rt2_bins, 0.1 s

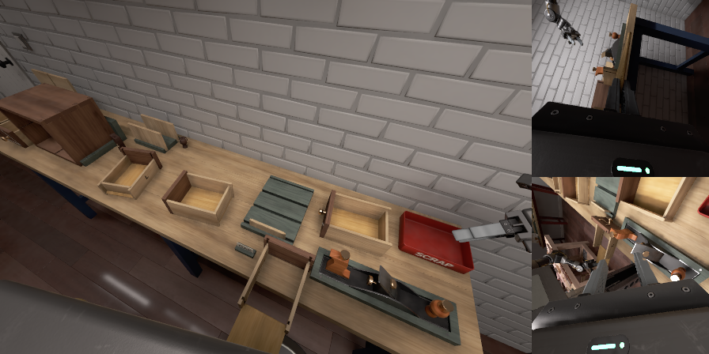R 420 -348 1158, 0 71 -71, 39 -65 -65, 45. L 78 115 871, 51 -86 0, 0 0 -100, 5. Base. Camera 126 17 1575, 66 14 -74, 21 -98 0

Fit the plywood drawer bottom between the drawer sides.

0 128 128 128 128 128 128 150 139 125 128 128 128 128 254 128 128 128
